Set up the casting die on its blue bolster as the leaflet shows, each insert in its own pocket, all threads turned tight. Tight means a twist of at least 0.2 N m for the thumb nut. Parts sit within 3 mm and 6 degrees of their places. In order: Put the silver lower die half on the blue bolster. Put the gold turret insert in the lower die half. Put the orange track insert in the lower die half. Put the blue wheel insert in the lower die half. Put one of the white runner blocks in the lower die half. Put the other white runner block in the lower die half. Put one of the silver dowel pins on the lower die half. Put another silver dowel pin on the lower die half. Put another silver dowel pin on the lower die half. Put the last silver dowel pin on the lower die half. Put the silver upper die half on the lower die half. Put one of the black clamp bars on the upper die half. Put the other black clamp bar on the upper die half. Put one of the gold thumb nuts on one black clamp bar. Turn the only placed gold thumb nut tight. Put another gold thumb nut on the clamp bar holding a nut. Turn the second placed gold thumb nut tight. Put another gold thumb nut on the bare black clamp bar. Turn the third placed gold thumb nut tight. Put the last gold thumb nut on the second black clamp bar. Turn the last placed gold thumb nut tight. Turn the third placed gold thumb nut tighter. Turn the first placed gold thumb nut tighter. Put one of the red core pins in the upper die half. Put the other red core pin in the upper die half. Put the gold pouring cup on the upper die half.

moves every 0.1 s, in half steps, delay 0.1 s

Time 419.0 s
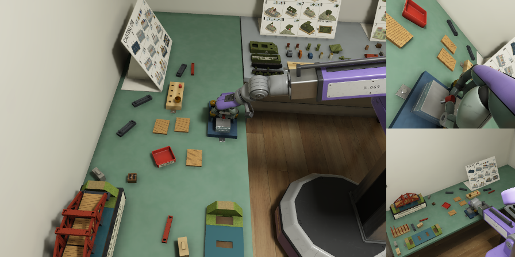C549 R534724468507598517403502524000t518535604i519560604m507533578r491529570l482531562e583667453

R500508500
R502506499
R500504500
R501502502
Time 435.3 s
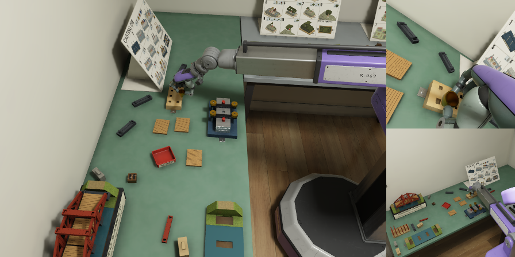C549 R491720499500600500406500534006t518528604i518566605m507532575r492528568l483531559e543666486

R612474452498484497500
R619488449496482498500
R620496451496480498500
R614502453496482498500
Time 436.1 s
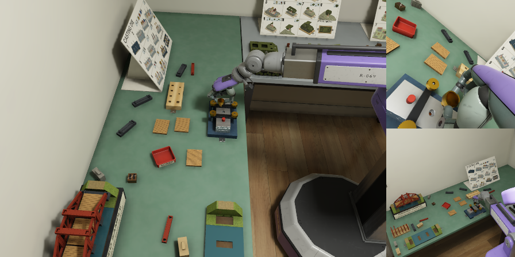C549 R533717481503600497401503512006t518528604i518566605m507532572r492528567l483531559e582661475

R509532498
hold
R500504500
hold
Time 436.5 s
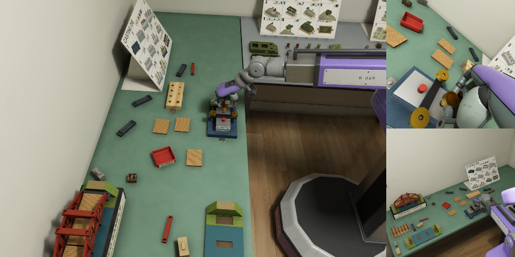C549 R535722480503600497401503511006t518528604i518566605m507532572r492528567l483531559e585665475

hold
R501500502
R501504502
R500506500
R500504500
R500504500
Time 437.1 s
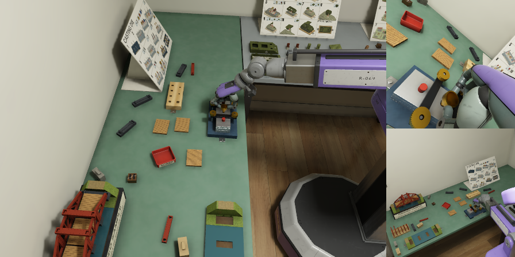C549 R535723480503600497401504511006t518528604i518566605m507532572r492528567l483531559e585666475

R503504500
R503504500
R503504500
R500506500
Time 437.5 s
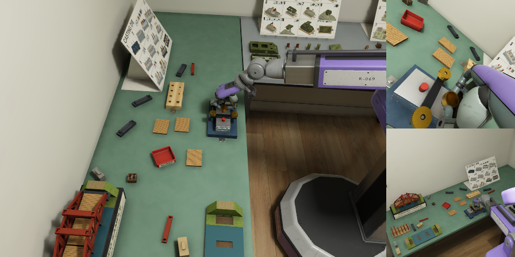C549 R535724480503600497401503511006t518528604i518566605m507532572r492528567l483531559e585667475

hold
R501502502
R503500500
hold
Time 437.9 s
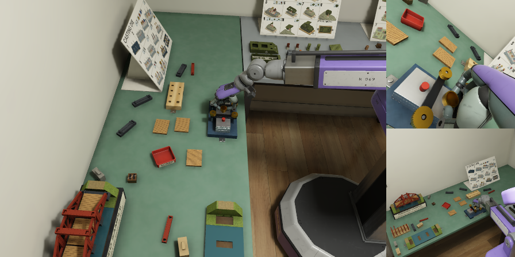C549 R535725480503600497401504511006t518528604i518566605m507532572r492528567l483531559e584668475

hold
Rt498502499r500501498
Rt499501499i500497499r500500499
Rt501500500i500499500r500500501l500500501
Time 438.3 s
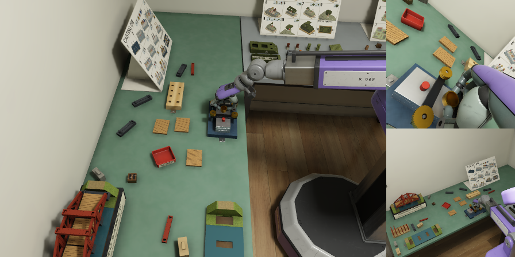C549 R535725480503600497401503511006t518528604i518566605m507532572r492529567l483531559e585668475

Rt501499500i500501500r500499500l500500501
Rl501500500
Rt500498500i500501500r500500499l500500499
Ri500501500
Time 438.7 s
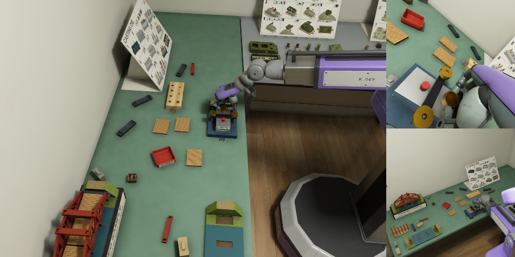C549 R535725480503600497401503511008t518527604i517568606m507532572r492528567l483531559e585668475

Rt499494501i499505499m500500501r500501500l500500501
Rt499496500m500501507r500500503l500500503
Rm500502510r500500503l500499506
Rm500503510r500500503l500500505
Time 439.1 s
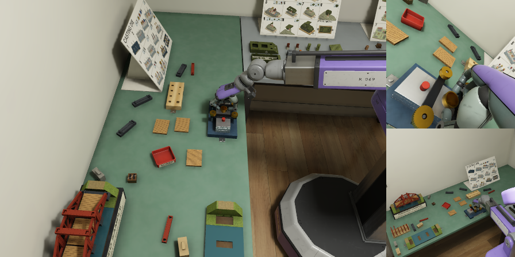C549 R535725480503600497401503511015t517522605i517572605m507532574r492529568l483531559e585668475

R501488502m499503507r499501503l500500506
R501472502m499502505r499501503l500500505
R502450506501500502500r500501503l500500505
R504430512502500503500r500501503
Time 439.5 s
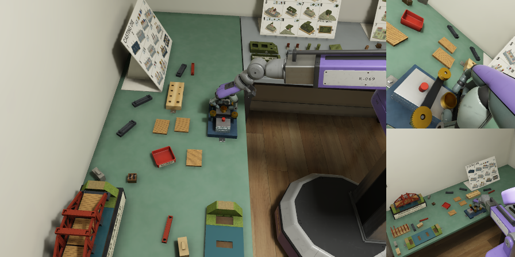C549 R535723480503600497401503511017t517522604i517573605m506536585r492529573l482531566e585666475

R505416516502500503500r500501503l500501502
R504408519502500503500l500501502
R504416519502500503500r499501502
R505432516504500502500l500501502
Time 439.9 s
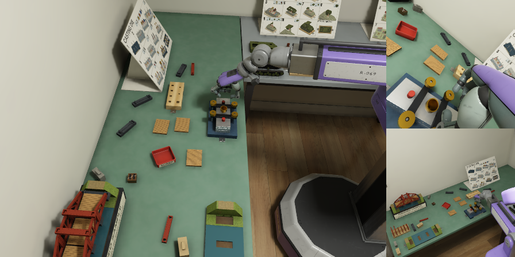C549 R535708483501600498401501511017t517522604i517573605m506536586r492530577l482531569e586654476

R503454510
R501476504
hold
hold
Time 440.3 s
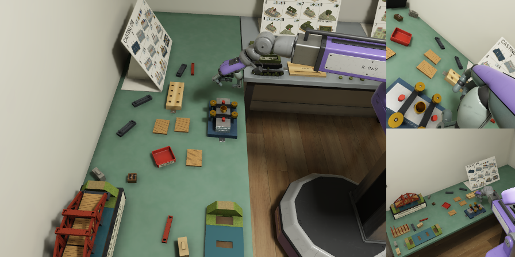C549 R536698485500600500401500511017t517522604i517573605m506536586r491531578l481532570e587646477

hold
hold
hold
hold
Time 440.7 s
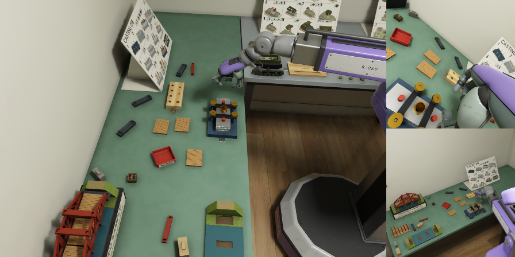C549 R536698485500600500401500511017t517522604i517573605m506536586r491531578l481532570e587646477

hold
hold
hold
hold
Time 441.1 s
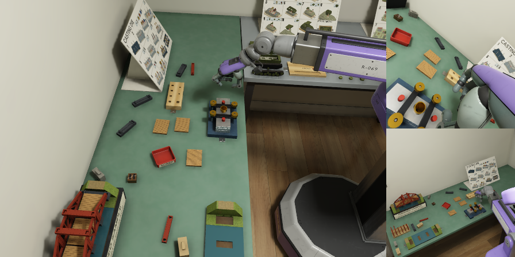C549 R536698485500600500401500511017t517522604i517573605m506536586r491531578l481532570e587646477

done
